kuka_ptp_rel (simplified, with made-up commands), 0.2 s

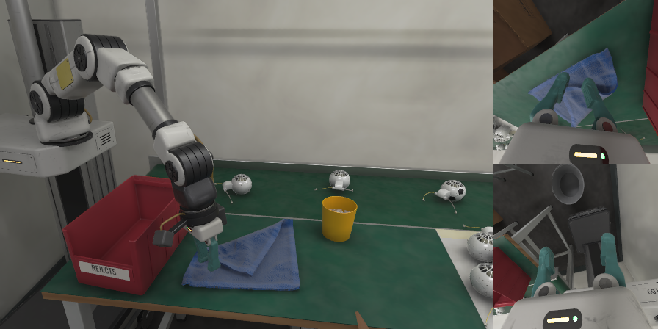R joints -30 24 7 102 -4 54 39, 397 67 181, 0 0 -100, 0 -100 0, 72. L joints 67 57 8 67 -13 49 -93, 304 668 72, 0 13 -99, -62 -78 -10, 20. Torso joints 598. Camera 784 863 490, -89 -22 -40, -24 97 0

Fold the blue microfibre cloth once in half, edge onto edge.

L: PTP_REL {A1 0.92, A2 1.45, A3 0.35, A4 -2.29, A5 -2.51, A6 0.62, A7 -7.05}
